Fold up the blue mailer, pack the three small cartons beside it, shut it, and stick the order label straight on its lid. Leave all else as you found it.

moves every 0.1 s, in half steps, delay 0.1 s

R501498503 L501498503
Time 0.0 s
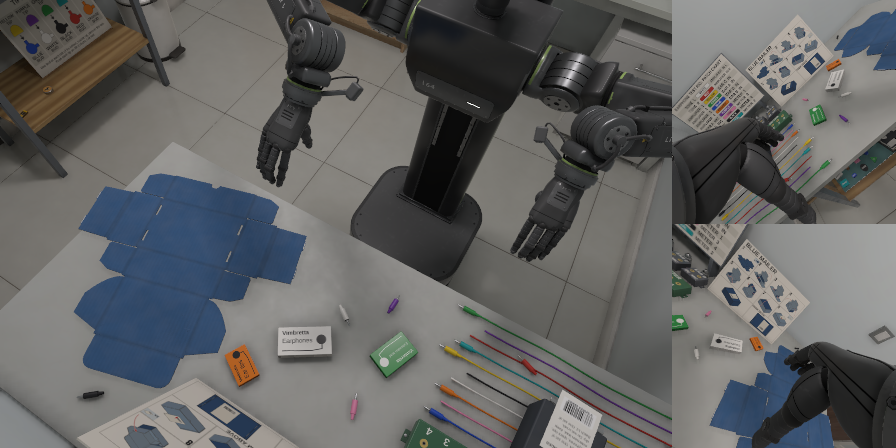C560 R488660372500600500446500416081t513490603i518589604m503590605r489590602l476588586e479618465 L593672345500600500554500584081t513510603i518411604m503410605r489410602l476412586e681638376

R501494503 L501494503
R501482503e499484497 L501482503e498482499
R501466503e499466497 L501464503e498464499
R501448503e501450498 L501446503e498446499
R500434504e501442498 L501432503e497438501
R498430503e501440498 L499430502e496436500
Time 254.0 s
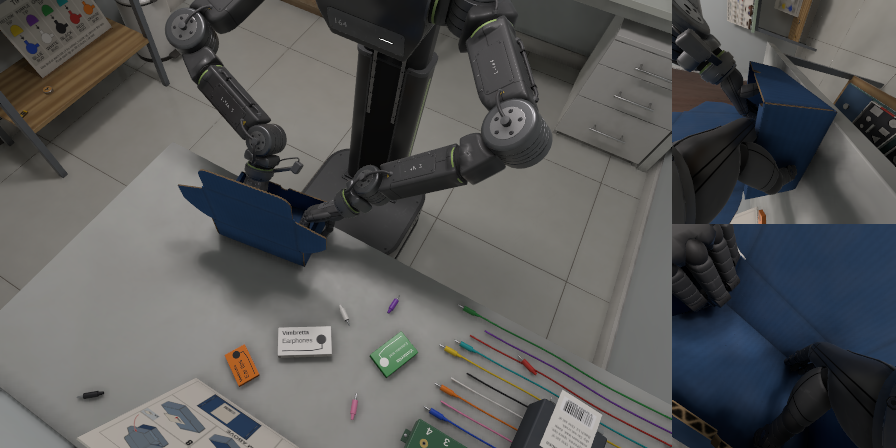C560 R463732385498600498460497409081t513492602i518589604m503589605r489591602l477587586e428667465 L496727369478582447593502464004t514467603i518451604m504450603r489449602l477449592e583642374

Lr500503499l500503499
hold
Ll501503499
Lm500504499
Li499511496l501502500
hold
Rt502502501m503484503
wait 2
Rm504484502 Lt500473485
hold
Rt502501500
hold
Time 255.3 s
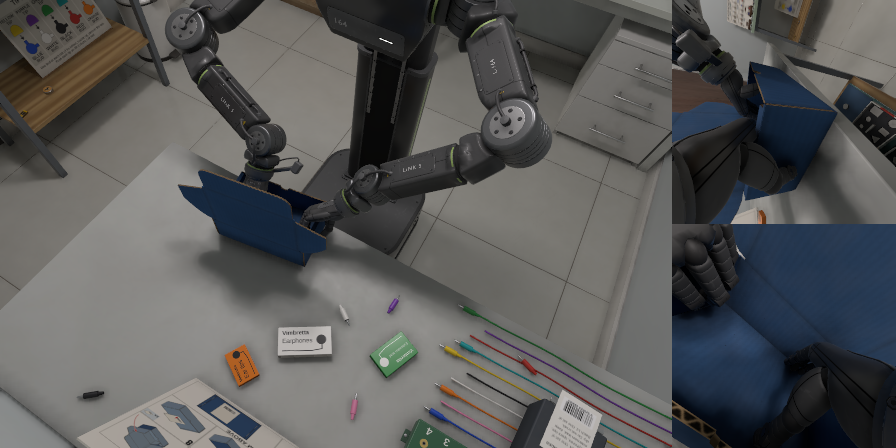C560 R463732385498600498460497409081t513492602i518589604m504589605r489591602l477587586e428667465 L496727369478582447593502464004t514468603i518451605m504450604r489449601l477450592e583642374

Lm500505498
Li500510496
hold
Rt502502500
Li499510496
hold
Lr501503499
Rm503484503
hold
Lr500502499
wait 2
Rt503501501 L496494502
L496492502
L495490501i499509496l501503499
Rm503485502 Lt500474485
Lm500505497
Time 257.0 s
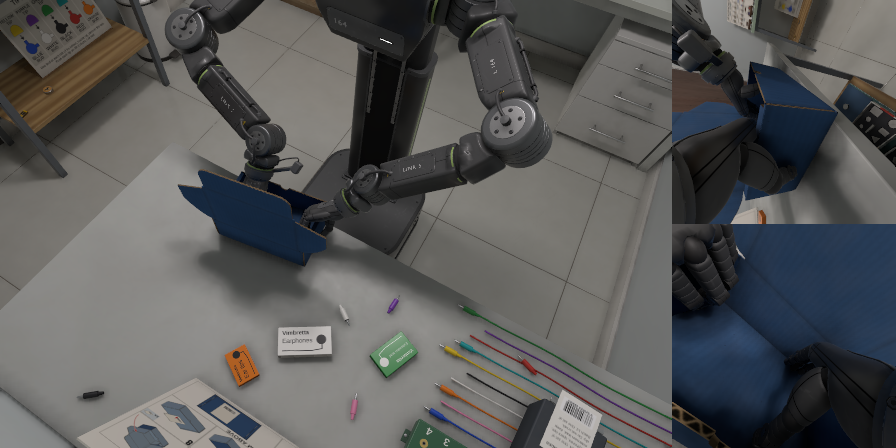C560 R463732385498600498460497409081t513491603i518589604m504589605r489591602l477587586e428667465 L496727369478582448593502464004t514468603i518451604m503450604r489449601l477450592e583641374

hold
Lt499474486
hold
hold
Ll500502499
hold
Rm503486503
Li499509497
hold
hold
Rt503501500
hold
hold
hold
hold
Lt499474486
hold
hold
hold
Rm502486502
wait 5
Rm503486503
Lt498474486
hold
Lm501506497
hold
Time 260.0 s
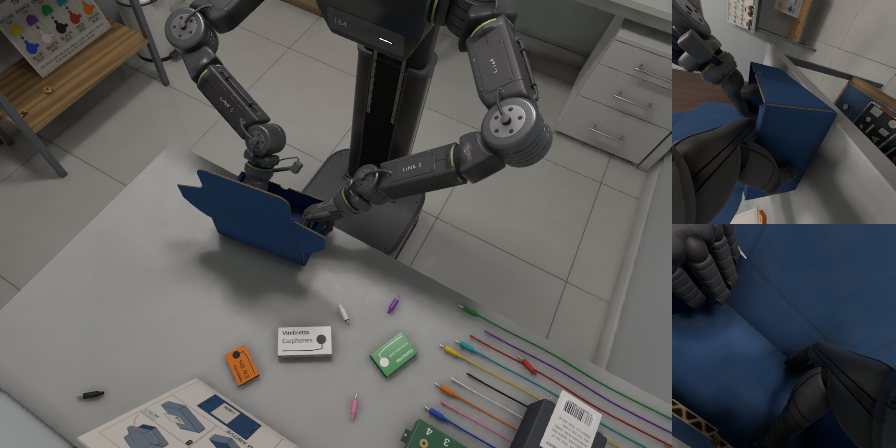C560 R463732385498600498460498408081t513492603i518589604m503590605r489591602l477587586e428667465 L496727369478582448593502464004t513468603i517451605m504450604r489449601l477449592e583641374

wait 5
Li500508497
hold
hold
hold
L497498501t497479490i500506498m500504498
L497502501t496482492i500504499
L497510501t496484493i500502499m500503498r500501500l501502500
L497516501t496486494m500503499
L497524501t496487494i500501499m500502499
L498528499t497486494
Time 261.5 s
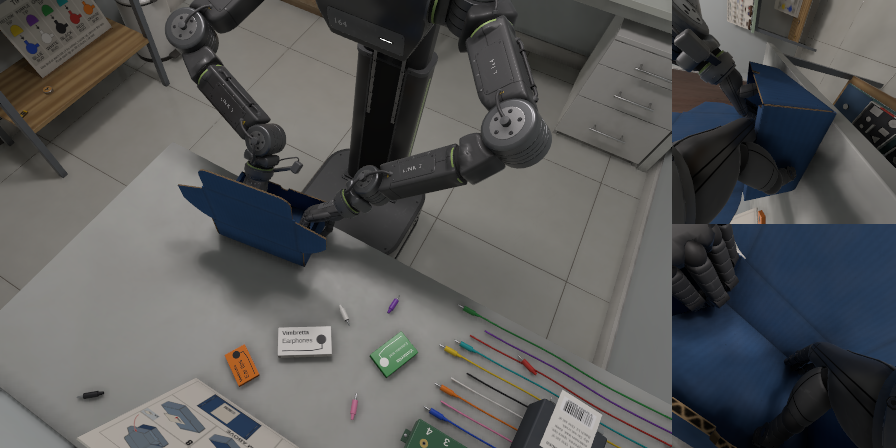C560 R463732385498600498460498408081t514493603i518589604m503590605r489591602l477587586e428667465 L496728369478582447593502464005t511468603i518450605m504450603r489449602l477449592e583643374

L497530498t500484493i500503499r500502499
Rm503484503 L497532498t506484494i499509497m500502500l500502499
Lt506488496i499507498m500501500
Rm503483502 L498528496t506490497i500505498r501500500
L498530496t505491498i500503499m499500500l501501500
